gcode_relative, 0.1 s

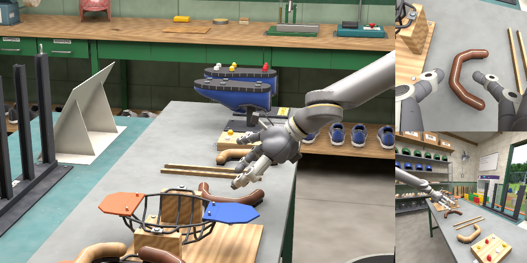R 781 -105 104, 37 -62 -70, -78 -61 13, 52, tips 0 -44 176, 30 125 157, 0 32 178, -30 125 157. Base. Camera 1918 972 746, -64 -70 -32, -74 68 0

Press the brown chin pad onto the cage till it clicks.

G91 G1 X3.5 Y-0.5 Z-5.6 A-0.8 B-0.9 C-1.9 S47.2
M100 (thumb) 0.0 -7.3 0.0
M100 (middle) 0.0 -1.2 -0.1
